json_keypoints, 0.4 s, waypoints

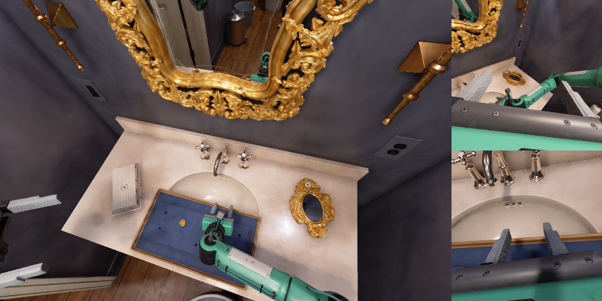R 618 -213 87, 78 -25 -58, -31 -95 -1, 54. L 480 64 594, 17 -96 -22, -97 -20 14, 110. Camera 381 -262 947, 50 1 -86, -12 -99 -8
{"right": {"points": [524.9, -182.9, 156.6, 629.4, -177.6, 87.3, 606.6, -247.6, 86.7]}, "left": {"points": [460.1, 179.6, 620.6, 416.8, 51.4, 603.0, 543.0, 77.1, 585.4]}}

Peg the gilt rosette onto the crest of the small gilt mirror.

{"right": {"points": [509.1, -10.2, 148.1, 614.2, -13.9, 79.6, 585.6, -81.7, 78.9]}, "left": {"points": [460.0, 181.1, 620.4, 416.8, 52.9, 602.8, 543.0, 78.6, 585.4]}}
